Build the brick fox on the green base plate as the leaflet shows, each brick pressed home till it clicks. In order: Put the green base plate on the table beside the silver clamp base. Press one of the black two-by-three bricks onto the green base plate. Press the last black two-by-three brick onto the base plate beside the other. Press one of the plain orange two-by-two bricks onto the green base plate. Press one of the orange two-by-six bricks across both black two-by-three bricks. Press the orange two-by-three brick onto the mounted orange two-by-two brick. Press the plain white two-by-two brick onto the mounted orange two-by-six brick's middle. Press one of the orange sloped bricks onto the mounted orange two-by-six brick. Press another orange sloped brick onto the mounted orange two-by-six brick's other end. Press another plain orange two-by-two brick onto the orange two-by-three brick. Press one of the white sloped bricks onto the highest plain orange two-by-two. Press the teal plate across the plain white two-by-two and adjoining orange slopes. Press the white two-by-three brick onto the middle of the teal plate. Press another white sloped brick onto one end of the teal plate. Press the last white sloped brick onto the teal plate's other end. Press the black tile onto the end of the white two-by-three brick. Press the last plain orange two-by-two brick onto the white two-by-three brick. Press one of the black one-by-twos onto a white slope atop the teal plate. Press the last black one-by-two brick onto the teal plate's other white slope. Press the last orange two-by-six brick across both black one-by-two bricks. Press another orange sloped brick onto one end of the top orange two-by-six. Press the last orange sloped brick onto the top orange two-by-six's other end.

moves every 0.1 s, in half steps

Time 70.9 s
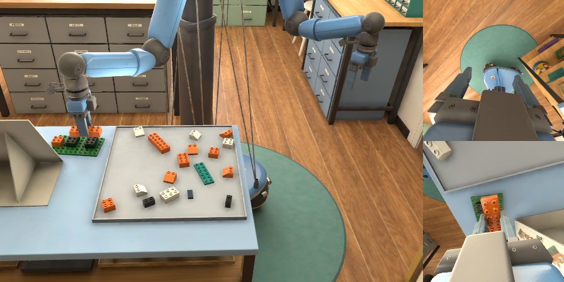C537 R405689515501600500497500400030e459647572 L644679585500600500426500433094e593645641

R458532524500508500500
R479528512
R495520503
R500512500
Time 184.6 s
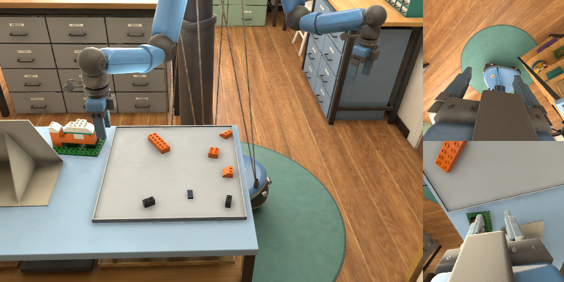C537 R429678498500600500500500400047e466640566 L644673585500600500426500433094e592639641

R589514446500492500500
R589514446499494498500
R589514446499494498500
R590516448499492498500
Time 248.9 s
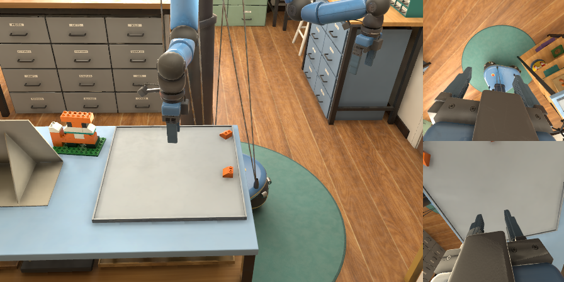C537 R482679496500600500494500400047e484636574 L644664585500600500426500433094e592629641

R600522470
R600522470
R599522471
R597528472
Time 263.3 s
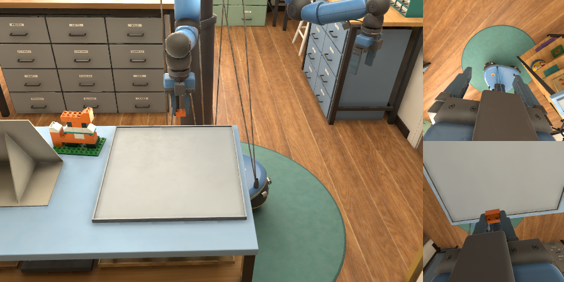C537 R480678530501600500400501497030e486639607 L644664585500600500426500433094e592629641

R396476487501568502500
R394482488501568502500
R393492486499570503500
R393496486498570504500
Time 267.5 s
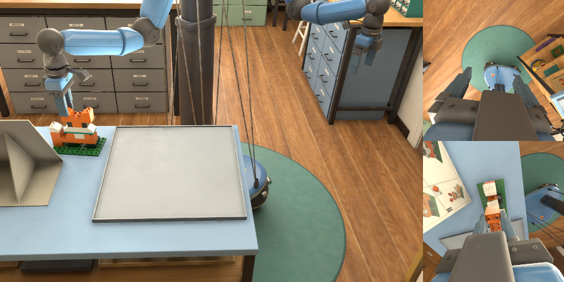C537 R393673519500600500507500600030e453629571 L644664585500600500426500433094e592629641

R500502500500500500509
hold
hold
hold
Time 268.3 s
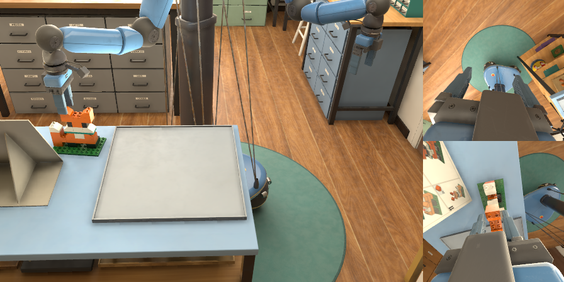C537 R393670519500600500507500600039e453628571 L644664585500600500426500433094e592629641

R520456501500500500540
R543460502495500503540
R570468503488500511540
R588478505486500515532
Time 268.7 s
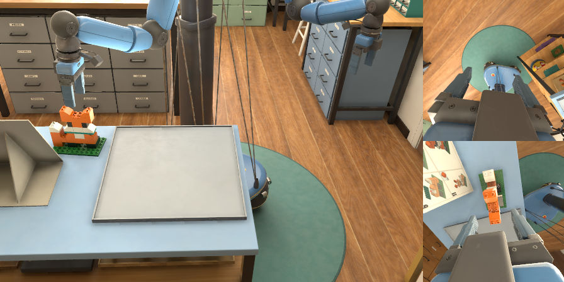C537 R405661520494600494507507600079e459632574 L644664585500600500426500433094e592629641

R595486505486500512500
R595492505487500506500
R594496506492500503500
R578500504496500501500
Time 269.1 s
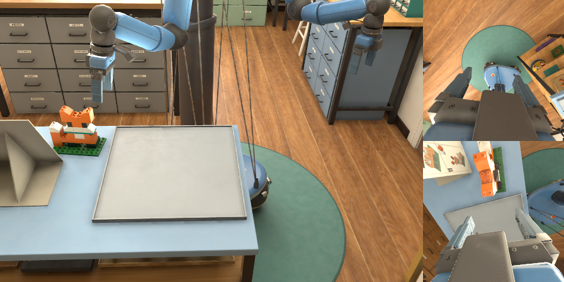C537 R426658521488598486506515599094e474637585 L644664585500600500426500433094e592629641

R558502504494498499500
R536502502
hold
R503504501
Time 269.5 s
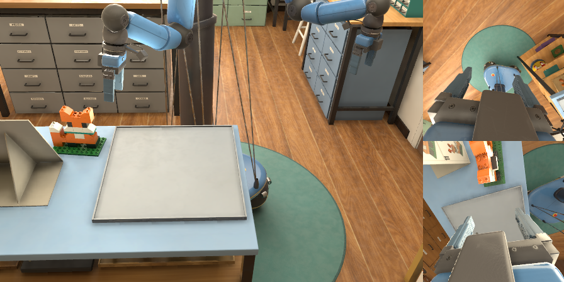C537 R432658521489598484506517598094e478638590 L644664585500600500426500433094e592629641

hold
hold
hold
hold
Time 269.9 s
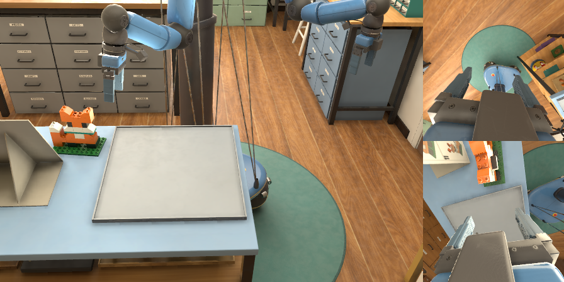C537 R432658521489598484506517598094e478638590 L644664585500600500426500433094e592629641

hold
hold
hold
hold
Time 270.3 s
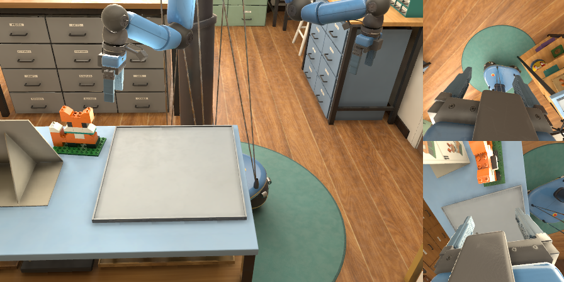C537 R432658521489598484506517598094e478638590 L644664585500600500426500433094e592629641

done
